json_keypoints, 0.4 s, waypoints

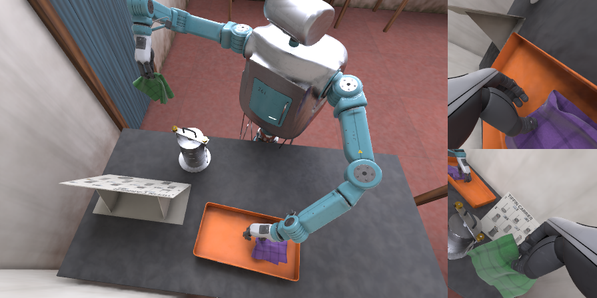R 465 -361 425, 3 -3 -100, 81 58 1, 0, tips 15 36 124, 21 51 125, 5 51 125. L 577 314 31, 17 10 -98, -49 87 0, 33, tips 15 -23 124, 21 -71 125, 4 -71 125. Base. Camera 769 287 965, -39 -34 -86, -67 74 2
{"right": {"points": [460.9, -357.8, 544.9, 456.4, -366.7, 424.9, 472.7, -355.0, 425.1], "thumb": [14.5, 36.0, 123.8], "index": [21.2, 50.9, 125.5], "middle": [4.5, 51.3, 125.1]}, "left": {"points": [555.9, 301.9, 149.0, 563.9, 336.7, 31.4, 589.8, 290.6, 31.4], "thumb": [15.3, -22.9, 124.2], "index": [21.0, -70.7, 125.4], "middle": [4.3, -70.6, 125.1]}, "base": [0.0, 0.0, 0.000]}

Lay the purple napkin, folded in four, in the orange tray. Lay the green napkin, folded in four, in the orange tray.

{"right": {"points": [462.5, -371.1, 551.9, 458.5, -381.6, 432.0, 474.4, -369.0, 432.0], "thumb": [16.3, 45.8, 120.5], "index": [20.3, 43.4, 122.5], "middle": [4.7, 47.7, 123.3]}, "left": {"points": [561.2, 288.1, 188.1, 569.2, 323.0, 70.5, 595.3, 276.8, 70.6], "thumb": [15.5, -23.1, 123.9], "middle": [4.4, -70.9, 125.1]}, "base": [0.4, -0.3, -0.001]}
